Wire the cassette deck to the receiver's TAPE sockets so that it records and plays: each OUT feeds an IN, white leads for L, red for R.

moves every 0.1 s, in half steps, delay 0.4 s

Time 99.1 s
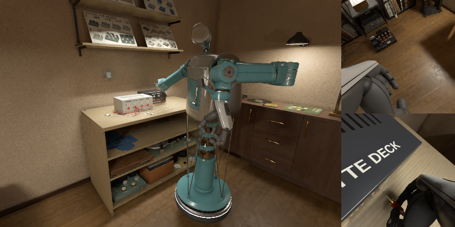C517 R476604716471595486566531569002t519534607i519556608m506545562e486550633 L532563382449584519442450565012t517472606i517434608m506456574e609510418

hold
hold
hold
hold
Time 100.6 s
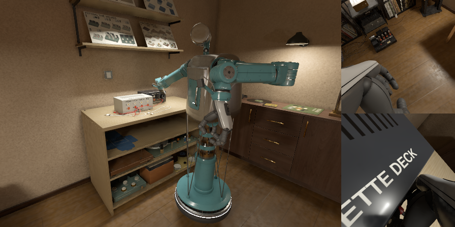C517 R474604719480595476568531566002t518534606i521556608m506545563e489544644 L532563382449584519442450565012t517472606i517434608m506456574e609510418

Rt502515492i503486491
R498500502
R494502506
R492502510i503485490
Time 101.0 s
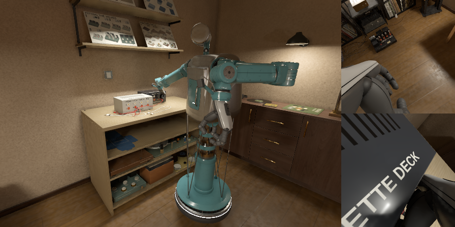C517 R473604719480595477568531566001t518534606i519556608m506545563e490543644 L532563382449584519442450565012t517472606i517434608m506456574e609510418

R489502512
R489500512
R489500512
hold
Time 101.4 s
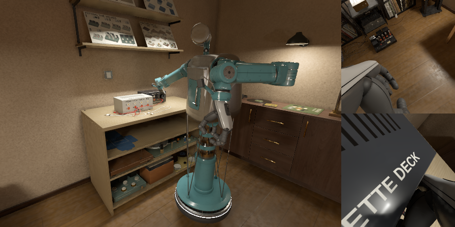C517 R473604720480595477568531566001t518535606i519556608m506545563e490543645 L532563382449584519442450565012t517472606i517434608m506456574e609510418

R489500512
hold
hold
hold
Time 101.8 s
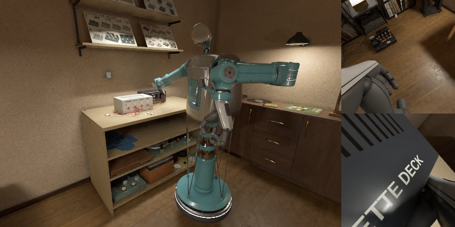C517 R472604721479595477569531566001t517535606i519556608m506545563e491542648 L532563382449584519442450565012t517472606i517434608m506456574e609510418

hold
hold
hold
R492500508
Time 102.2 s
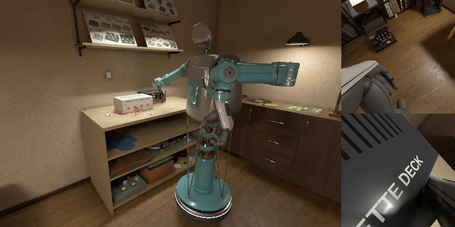C517 R472605721478595478569531565001t517535606i519556608m506545563e491542648 L532563382449584519442450565012t517472606i517434608m506456574e609510418

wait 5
R494498506
R498498502
R500498498
R504498494
R504498494
hold
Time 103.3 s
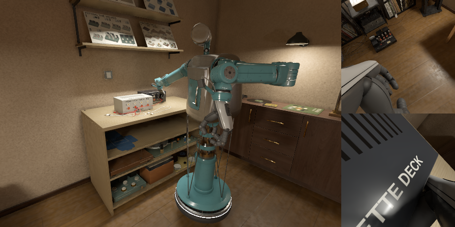C517 R471605721478595479569531565001t517535606i519556608m506545563e491542647 L532563382449584519442450565012t517472606i517434608m506456574e609510418

R502500496
hold
hold
R500500498500500500500
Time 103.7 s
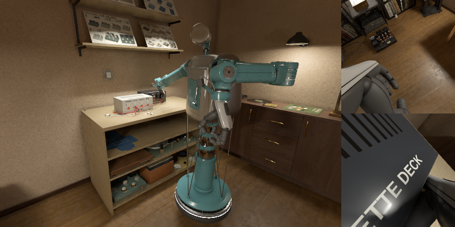C517 R472604721479595478568531566001t519535606i519556608m506545563e490542646 L532563382449584519442450565012t517472606i517434608m506456574e609510419

R502500498500500498500t500512494i502489494
R502500498t500504498i501496498
Rt500499500i501500500
Rt500499500i500501500
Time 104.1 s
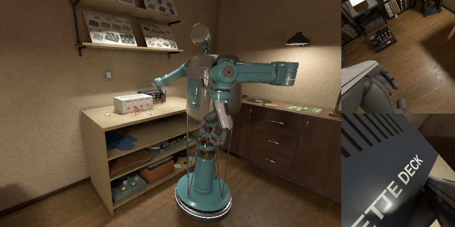C517 R472604721479595477569531566001t519534606i519556607m506545563e490542646 L532563382449584519442450565012t517472606i517434608m506456574e609510418

Rt500498500i500501500
Rt500497499i500502499
Rt499494500i499507499m500499502
Rt498493501i498509499m500499505
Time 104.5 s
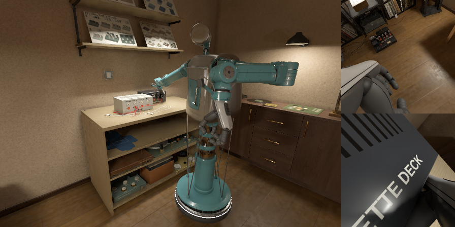C517 R472604721479595477569531566003t519533606i520557608m506545563e490542647 L532563382449584519442450565012t517472606i517434608m506456574e609510418

Rt498496500i498506500m500500506
Rt499501500m500500506
Rm500500506
Rm500499505
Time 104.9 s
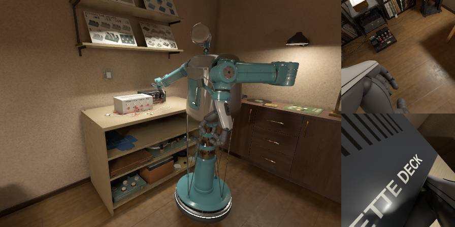C517 R472604721480595477569530566010t519529606i519561607m506545564e490542646 L532563382449584519442450565012t517472606i517434608m506456574e609510418

R500498500
R506486498
R512472499m500500501
R514460497
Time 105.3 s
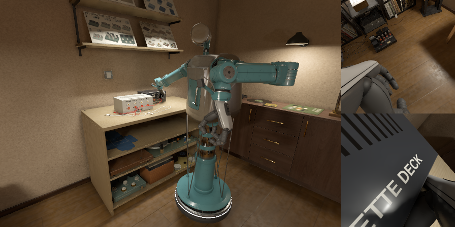C517 R472604721480595477569530566012t518528606i517566607m506544572e490542646 L532563382449584519442450565012t517472606i517434608m506456574e609510418

R514450495t500499500
R512434493
R510420490i500501500
R511408488
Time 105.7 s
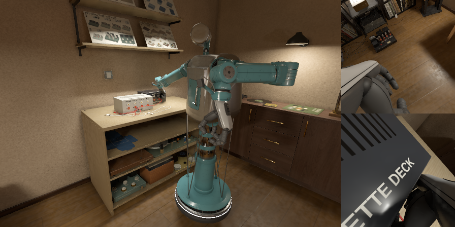C517 R474600720480595477569530566011t518529606i517566607m506544574e489542645 L532563382449584519442450565012t517472606i517434608m506456574e609510418

R511406486
R511410486
R511420488
R506438492
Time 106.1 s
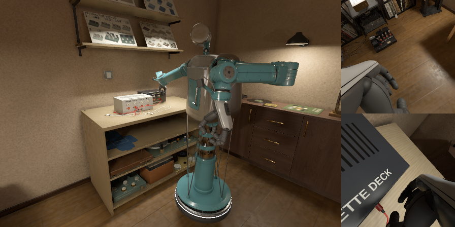C517 R476585719480595478569530566012t518528606i517566608m506544574e485539642 L532563382449584519442450565012t517472606i517434608m506456574e609510418

R504460496
R502480498
hold
hold
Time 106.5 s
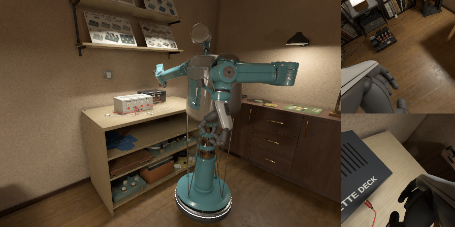C517 R478567716480595478569530566013t518528606i517567608m506544574e481533640 L532563382449584519442450565012t517472606i517434608m506456574e609510418

hold
B502502500
B508508500
B517518500
R496498496500498500500 B525527500
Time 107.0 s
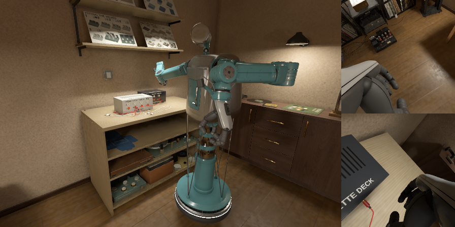C517 R479563716480595477569530566013t518528606i517567608m506544574e480531641 L532563382449584519442450565012t517472606i517434608m506456574e609510418

B532534500
B537539499
B540543499
R500500498 B542545500
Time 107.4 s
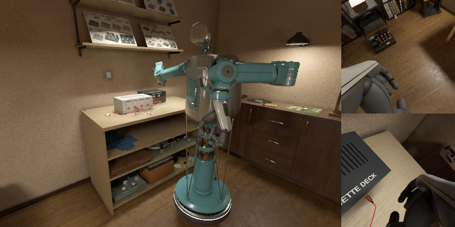C517 R476563710480595477569531566013t518528606i517567608m506544574e478531636 L529562376449584519442450565012t517472606i517434608m506456574e606510414

B541544500
B539541499
B534537499
B528531500
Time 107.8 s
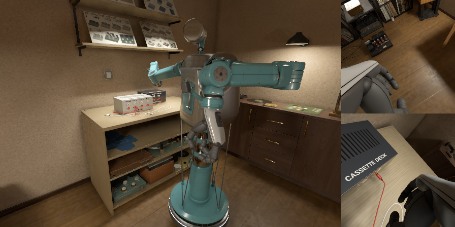C517 R463563684480595477568531566013t518528606i517567608m506544574e464531609 L515563350449584519442450565012t517472606i517434608m506456574e592510387

B521523500
B514514500
hold
hold
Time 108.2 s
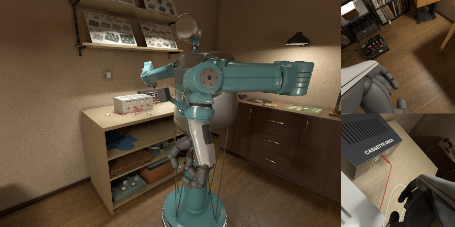C517 R452563663480595477568530566013t518528606i517567608m506544574e454531589 L504563330450584520442450565012t517472606i517434608m506456574e581510366

hold
hold
hold
hold
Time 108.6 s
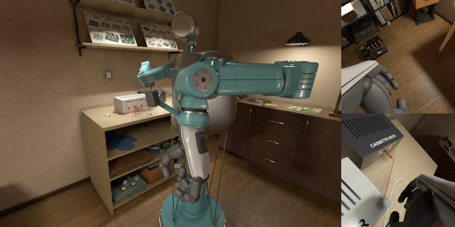C517 R450563659480595477568531566013t518528606i517567608m506544574e452531584 L502563326450584520442450565012t517472606i517434608m506456574e579510362

hold
hold
R492498500506500500500
R476494503518498499500e497520482
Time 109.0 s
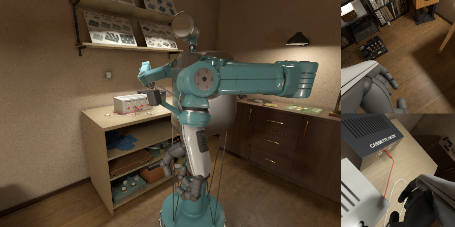C517 R450563659480595477568531566013t518528606i517567608m506544574e452531585 L502563326449584520442450565012t517472606i517434608m506456574e579510362

R448488502532492499500e498542466
R416484490546486504500e499564446
R383484469556478511500e505584428
R355492435557468519500e520596417
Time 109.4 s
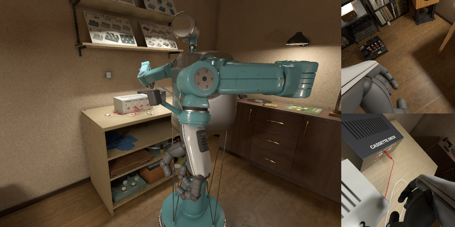C517 R448562660480596482568527568013t518528606i517567608m506544574e451532583 L502563326449584519442450565012t517472606i517434608m506456574e579510362

R337508394551456528500e538604410
R337526354538448536500e554602408
R356540323522446539500e566592413
R387546315506450538500e572576423
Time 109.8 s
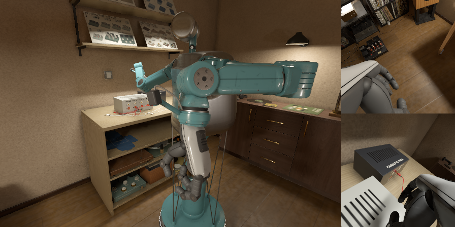C517 R429560657476596511558505581013t518528606i517567608m506544574e451543573 L502563326450584519442450565012t517472606i517434608m506456574e579510362

R422542330497458532500e565556439
R454532372493468524500e550538456
R477518427493482514500e529520477
R493508472
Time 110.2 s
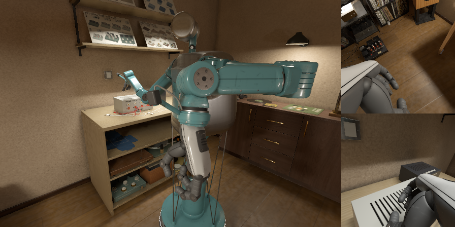C517 R393566620444581517522494597013t518528606i517567608m506544574e465568551 L502563326450584519442450565012t517472606i517434608m506456574e579510362

hold
R500500502
hold
R498504502
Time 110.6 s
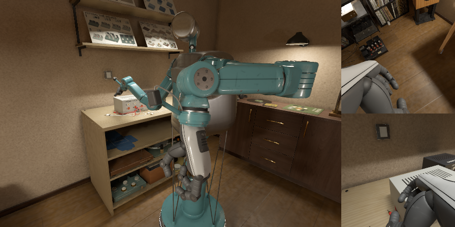C517 R386570601433574505508499600013t518528606i517567608m506544574e472573545 L502563326450584519442450565012t517472606i517434608m506456574e579510362

R490516502
R482530501
R474542501
R470552503
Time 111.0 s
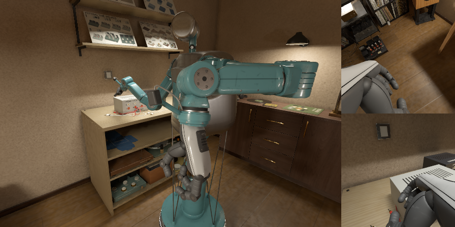C517 R386571601433574505507500600013t518528606i517567608m506544574e472573545 L502563326449584519442450565012t517472606i517434608m506456574e579510362

R468556503
R468556503
R468556503
R468556503
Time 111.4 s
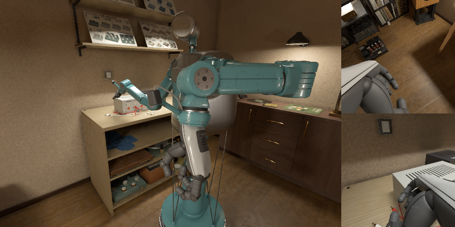C517 R382578602433575505507500600013t518528606i517567608m506544574e472573545 L502563326449584519442450565012t517472606i517434608m506456574e579510362

R466554502
R466554500
R468556501
R468554503
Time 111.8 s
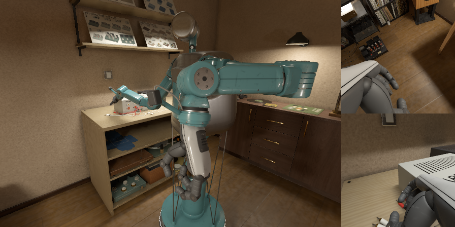C517 R375590602434575505507500600013t518528606i517567608m506544574e471572546 L502563326449584519442450565012t517472606i517434608m506456574e579510362

R470552503500502500500
R474546503
R484538501
R494526500
